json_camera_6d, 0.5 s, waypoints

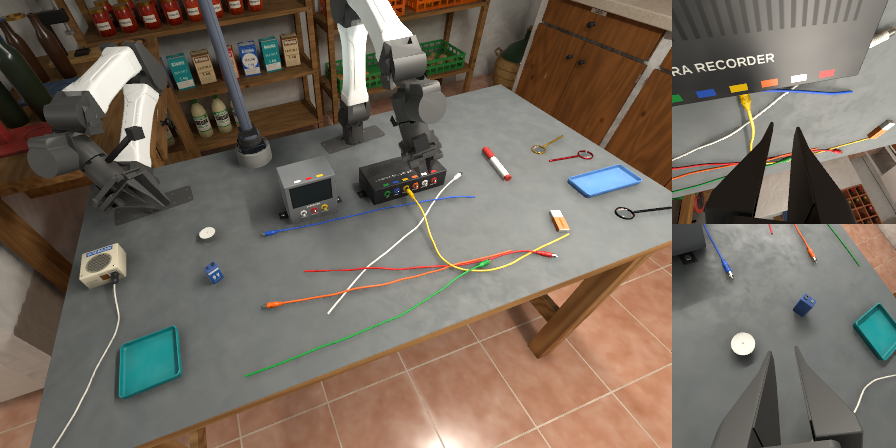R -361 -45 700, 66 72 22, -12 39 -91, 21. L 206 -125 794, 37 80 46, 93 -32 -18, 21. Camera 599, -6 -68 -73
{"right": {"position": [-0.361, -0.045, 0.700], "rotation": [0.740, -0.577, -0.345, -0.123, 0.388, -0.914], "gripper": 0.021}, "left": {"position": [0.206, -0.125, 0.794], "rotation": [-0.004, -0.498, 0.867, 0.929, -0.323, -0.182], "gripper": 0.021}}

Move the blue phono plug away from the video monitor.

{"right": {"position": [-0.324, -0.043, 0.708], "rotation": [0.560, -0.735, 0.382, 0.387, -0.176, -0.905], "gripper": 0.021}, "left": {"position": [0.285, -0.175, 0.831], "rotation": [0.496, -0.432, 0.753, 0.831, -0.017, -0.557], "gripper": 0.021}}
